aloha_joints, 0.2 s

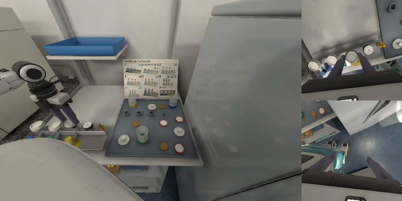R joints -10 112 71 141 152 -103 76, 161 -243 1179, 0 0 -100, 0 -100 0, 128. L joints 95 122 -90 119 90 -95 19, 203 549 977, 0 0 -100, 37 -93 0, 55. Torso joints 397. Base. Head 31 40. Camera 143 44 1376, 65 40 -64, 52 -85 0
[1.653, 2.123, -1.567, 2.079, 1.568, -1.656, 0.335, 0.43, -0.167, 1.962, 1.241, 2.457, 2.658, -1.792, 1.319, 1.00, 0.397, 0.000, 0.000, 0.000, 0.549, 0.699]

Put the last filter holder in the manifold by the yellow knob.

[1.649, 2.123, -1.581, 2.081, 1.562, -1.641, 0.338, 0.35, -0.168, 1.963, 1.241, 2.457, 2.658, -1.792, 1.319, 1.00, 0.397, 0.000, 0.000, 0.000, 0.549, 0.699]
